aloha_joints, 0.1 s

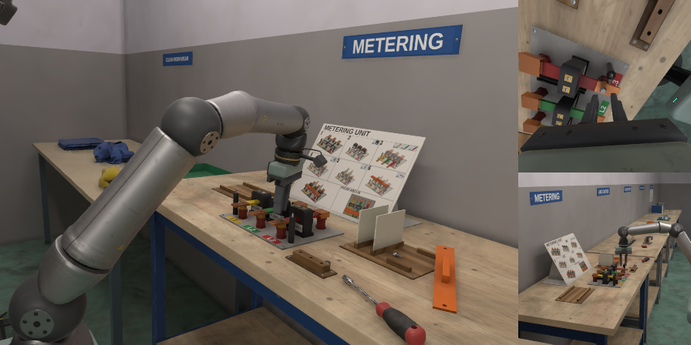R joints 28 34 53 75 -20 84 -93, 588 72 87, -4 11 -99, -90 -44 -1, 22. Torso joints 362. Base. Camera -48 -696 385, 58 79 -21, 81 -59 4
[0.484, 0.594, 0.933, 1.310, -0.355, 1.459, -1.623, 0.20, 0.362, 0.000, 0.000, 0.000]

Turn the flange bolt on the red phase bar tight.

[0.480, 0.618, 0.983, 1.305, -0.467, 1.485, -1.951, 0.20, 0.362, 0.000, 0.000, 0.000]
